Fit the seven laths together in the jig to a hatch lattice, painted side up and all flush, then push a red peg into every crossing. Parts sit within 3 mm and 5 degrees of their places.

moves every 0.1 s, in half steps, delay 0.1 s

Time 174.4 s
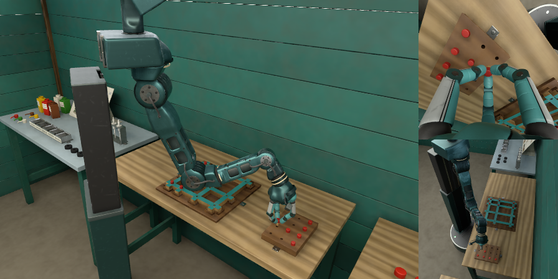C525 R568687482500600500412500547010t500487652i511507651m488507652e491651491

R452500617
R453502614
R454500611
R454500611
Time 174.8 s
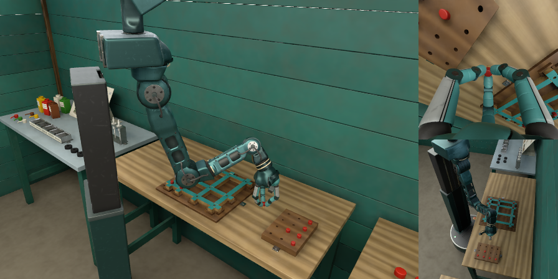C525 R558687506501600499412501547010t500487652i511507651m488507652e483653499

R453500614
R453500614
R454500616
R455500613
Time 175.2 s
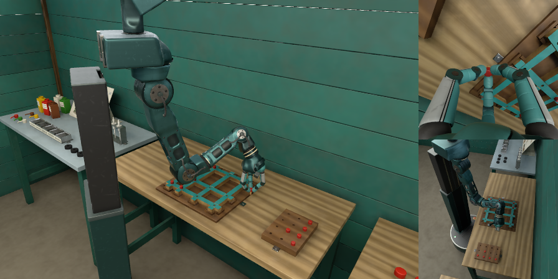C525 R546687534501600499412501547010t500487652i511507651m488507652e480653508

R455500613
R455500613
R453500614
R453500614
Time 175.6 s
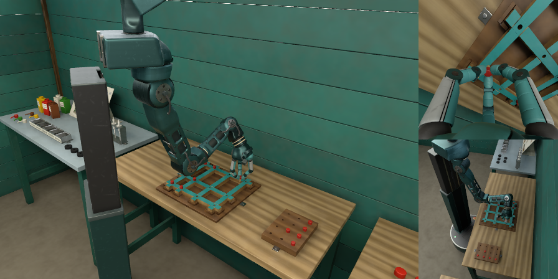C525 R538687555500600499412501547010t500487652i511507651m488507652e480651516

R455502609
R465516584503498501500
R477530553
R490524525
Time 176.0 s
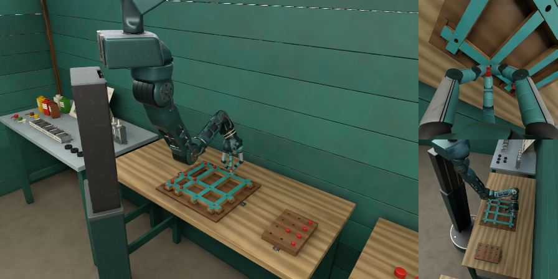C525 R530689575500600500412500547010t500487652i511507651m488507652e480647528

hold
hold
hold
hold
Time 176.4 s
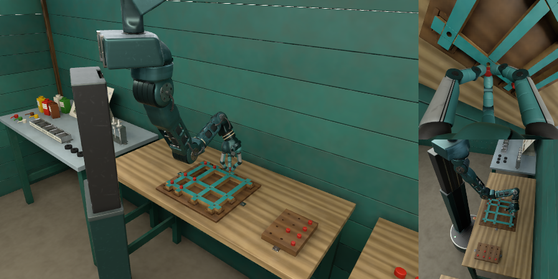C525 R529691577500600500411500546010t500487652i511507651m488507652e480646530

Rt500511494i487492492m514491491
R500504500
R500508500
R499510498i487492492m514490491
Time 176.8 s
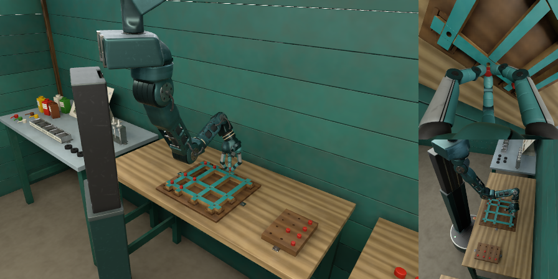C525 R529692577500600500411500547010t500487651i511507651m488507652e480646529

R499510498i487492492m514490491
R500512500i487492492m514490491
R502512499i487492492m514490491
R502512499i487492492m514490491
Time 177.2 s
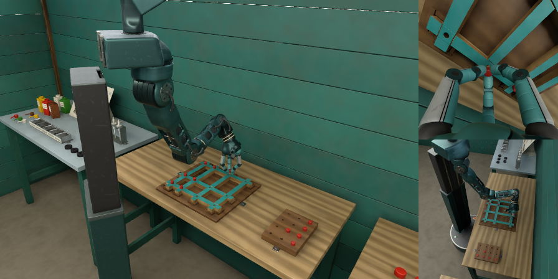C525 R529694577500600500411500546010t500487651i511507651m488507652e479646529

R500512500i487491492m514490491
R500512500m514490491
R500512500499500498500m514490491
R500512500i487491492m514490491
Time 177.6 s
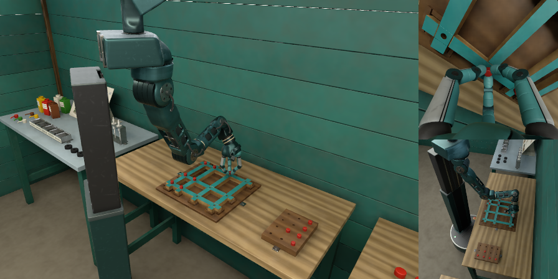C525 R529697577500600500411500547010t500487651i511507651m488507652e479647529

Ri487491492m514490491
R500504500i487491492m514490491
Ri487491492m514490491
Ri487491492m513490491
Ri488492493m513491492
R500502500t500505498i494496497m506495497
R500500500498496501500t500499500i500500501m500500501
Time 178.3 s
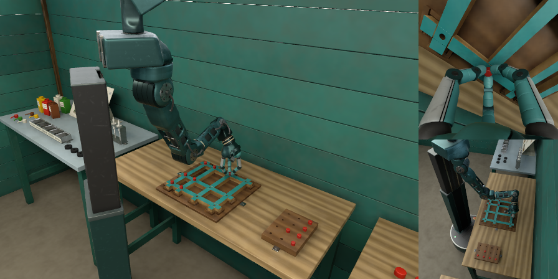C525 R529697577501600500412501547010t500487651i511507651m488507651e479647529

Ri501500500m499500500
R500500500500496500500t500499500i501501500m498501500
Rt500498499i502501499m498501499
Rt500497499i503502499m497502499
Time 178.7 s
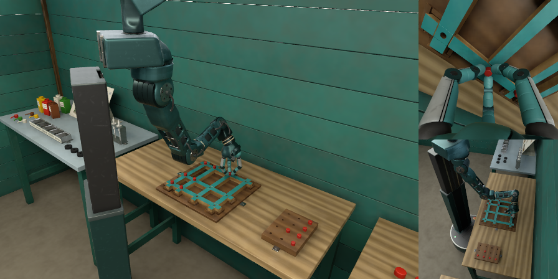C525 R529697577501600500410501544014t500484652i513508652m486508652e479647528

R500486500
R500464500t500498501i502501501m498501501
R508456485t500498501i502501501m498501501
R520464459
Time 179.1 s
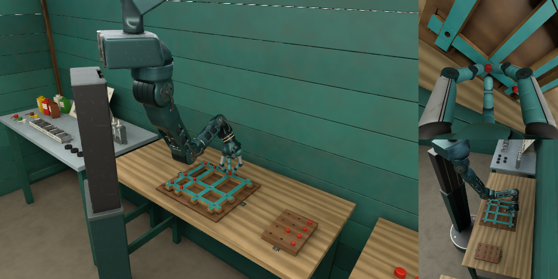C525 R529693577501600500410501544020t500482652i516509652m484509652e479647529

R538478428
R553490403i501501500
R559498389t500499500
R560500386500502500500m499500500
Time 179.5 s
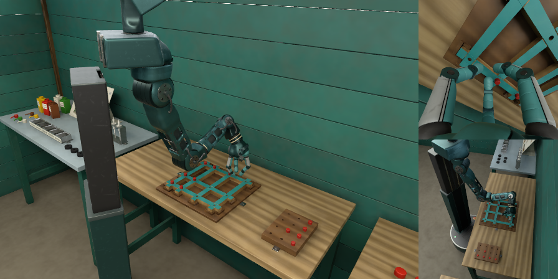C525 R539689557500600500410500544023t500480652i517510652m483510652e481650518

R560500386
R560500386
R560500386
R562500385499502498500
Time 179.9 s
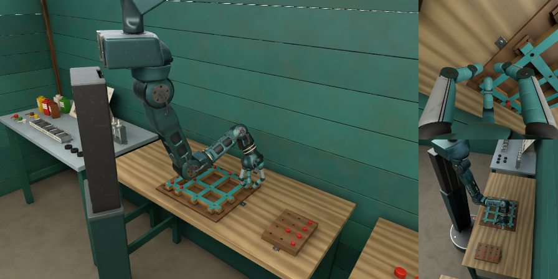C525 R551689536500600500411500545024t500480652i517510652m483510652e482652510

R562502385
R560500386
R560500386498502501500
R561498388
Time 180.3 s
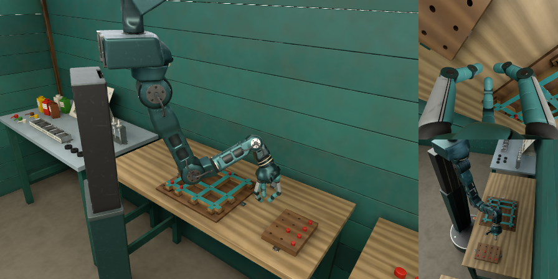C525 R564689511500600500411500546024t500480652i517510652m483510652e487652503

R561500388499502498500
R561502388
R551514404
R536532432
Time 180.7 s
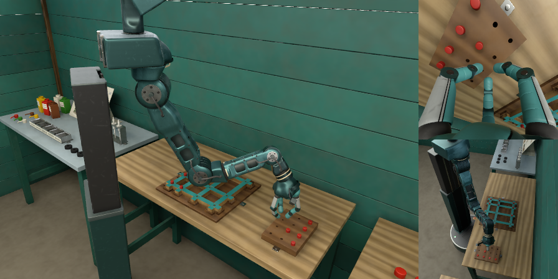C525 R577689487500600500412500547024t500480652i517510652m483510652e496648495

R518534464
R505518488
hold
hold
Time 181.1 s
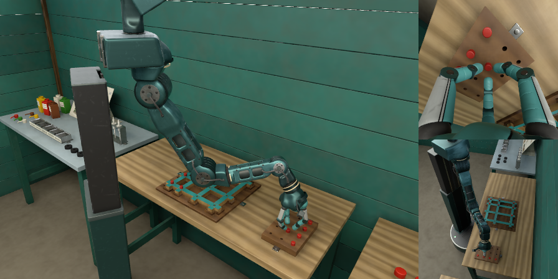C525 R580694480500600500412500547024t500480652i517510652m483510652e499647491

hold
hold
R502514499t500502500i498499500m502499500
R502526499t500504500i496498500m504498500
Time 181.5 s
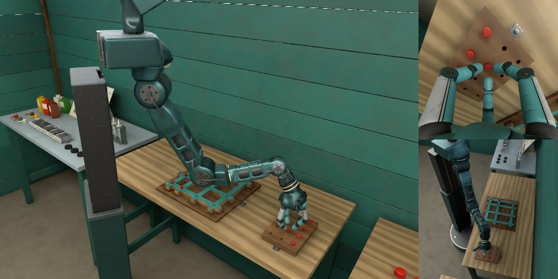C525 R580695480500600500412500547024t500480652i517510652m483510652e499647491

R500524500
R500516500t500504500i496498500m504498500
R500508500t500504500i496498500m504498500
Rt500504500i496498500m504498500
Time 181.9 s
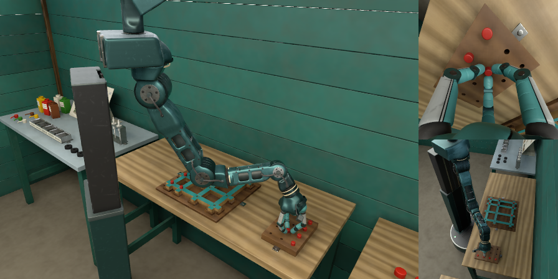C525 R580699480500600500412500547015t500484652i514508652m486508652e499647491

Rt500500501i499500500m501500500
R500502500t500504498i494497497m506497497
Rt500509495i488493493m512493493
Rt500512493i484491490m516491490
hold
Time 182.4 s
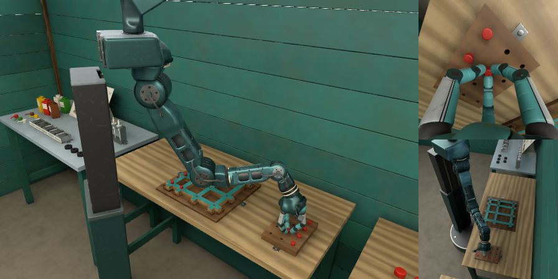C525 R580699480500600500412500547011t500486652i512507652m488507652e499647491

hold
hold
R500472500
R496446502
R486438513
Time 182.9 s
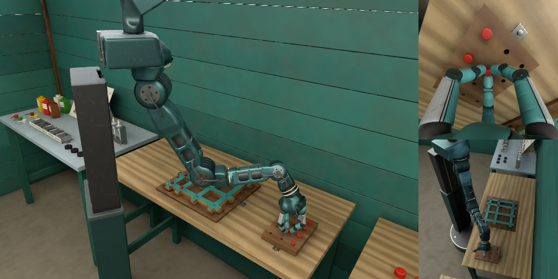C525 R580698480500600500412500547010t500487651i511507652m489507652e499647491

R469448528501498502500
R443468552501494502500
R421488572500490500500
R409500582498490501500
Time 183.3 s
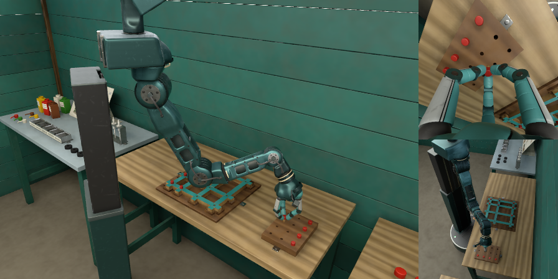C525 R571687488501600500410500544010t500487651i511507652m489507652e490651495

R407502583499490503500
R409502582501490502500
R411502581501490502500
R409502582501488502500
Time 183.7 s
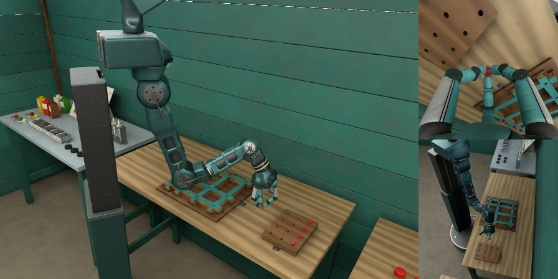C525 R555686504501600499408501538010t500487651i511507652m489507652e478655498

R409502582501488502500
R409502582501490502500
R409502582501490502500
R409502582501490502500
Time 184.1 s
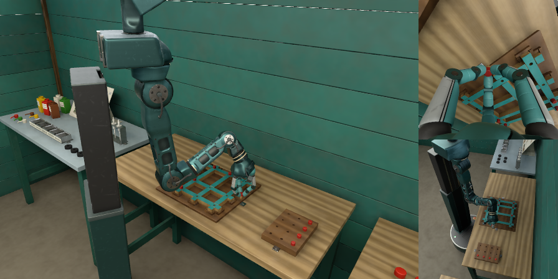C525 R535686521501600499405501531010t500487651i511507652m489507652e466657497

R409502582501490502500
R411500581501490502500
R414504580501490502500
R433518564501492502500
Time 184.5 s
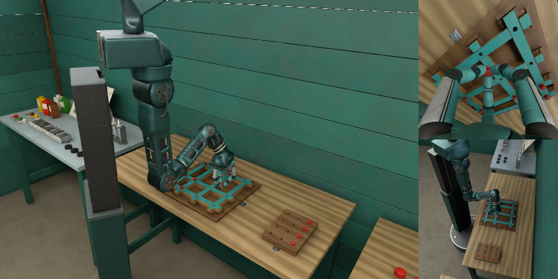C525 R516686538501600499403501524010t500487651i511507652m489507652e460657496

R456532542
R478526519502498504500
hold
hold
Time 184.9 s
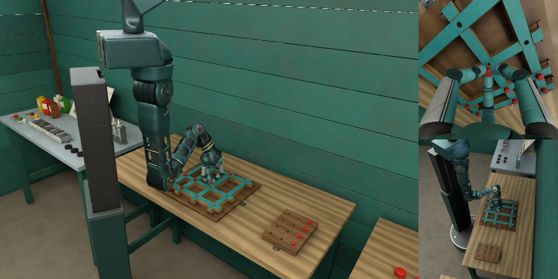C525 R506691547501600499402501520010t500487651i511507652m489507652e459657497

hold
hold
R499506503502500499500
R499510503
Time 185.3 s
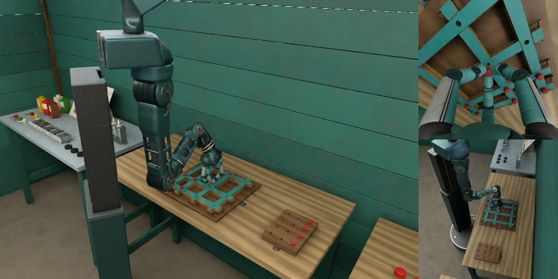C525 R506691547500600500402500520010t500487651i511507652m489507652e459657497

R500512500
R499512498
R499512498
R500512500
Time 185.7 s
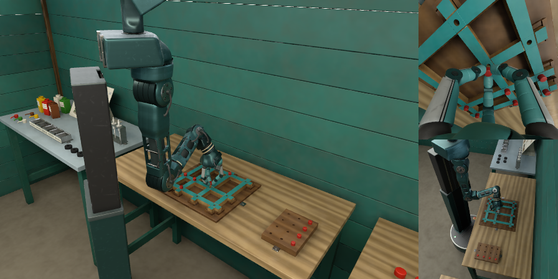C525 R505693547500600500402500520010t500487651i511507652m489507652e459657496

R500512500
R500512500
R500510500
R500510500
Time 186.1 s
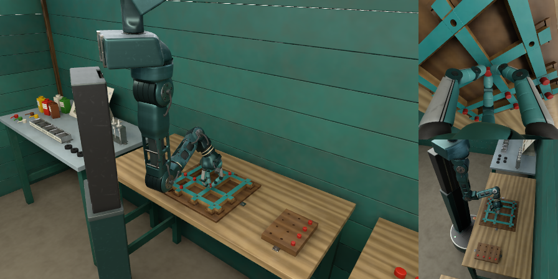C525 R505696547500600500402500520010t500487651i511507652m489507652e458657495

R500510500
hold
hold
R501502502500498500500t500507497i491494495m509494495
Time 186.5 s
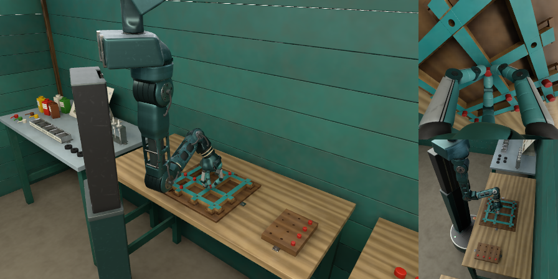C525 R505697547500600500402500520010t500487651i511506651m489507652e458657494

R501500502500496500500t500502499i498499499m502499499
R500500500500496500500t500499500i501500500m499500500
R500500500t500499500i501501500m499501500
R500500500500498500500t500498500i501501500m498501500
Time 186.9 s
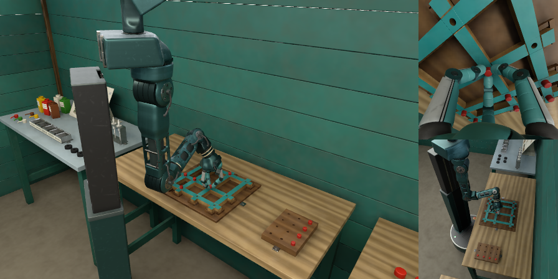C525 R505697547500600500402500518012t500485652i512507652m488507652e458657494

R500496500t500498500i502501500m498501500
R500478500t500497500i503502500m497502500
R504460498
R525458488t500498500i503502500
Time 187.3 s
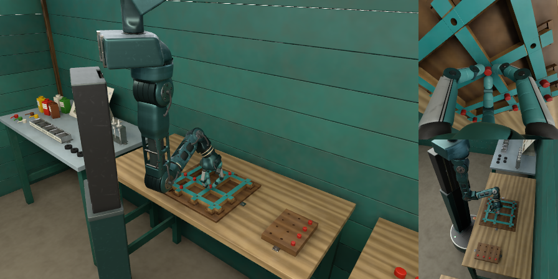C525 R505696547500600500401500517017t500483652i514508652m486508652e458657494

R551468473t500498500m498501500
R579482457498502501500
R600494445
R611500440500504500500
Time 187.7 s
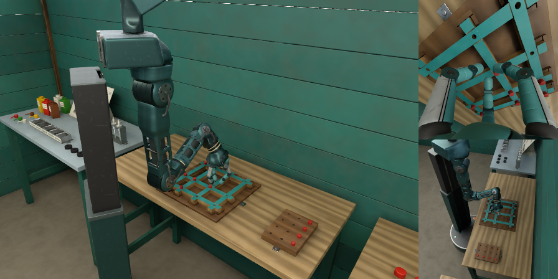C525 R515689542500600500402500517022t500480652i517510652m483510652e461657497

R612500439i500500501
R612500439499502498500t500500501m500500501
R612500439498502496500
R611500440498504496500
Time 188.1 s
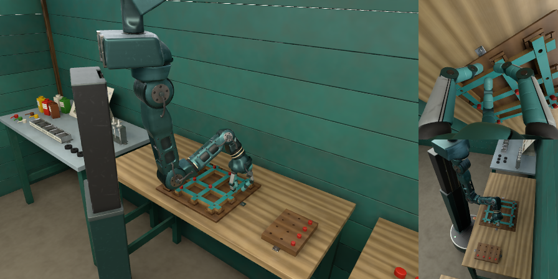C525 R539689529499600501402499519023t500480652i517510653m483510652e470656501

R611500440499504498500
R612500439
R612500439499502498500
R612500439501504497500
